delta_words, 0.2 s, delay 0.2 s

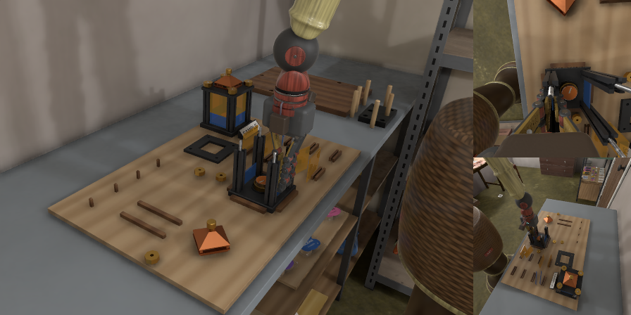R 117 482 750, 0 100 0, -83 0 55, 5. Camera 546, 2 50 87, 100 -5 0

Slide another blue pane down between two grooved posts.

R left 1 up 10 tipaway 0 open 8
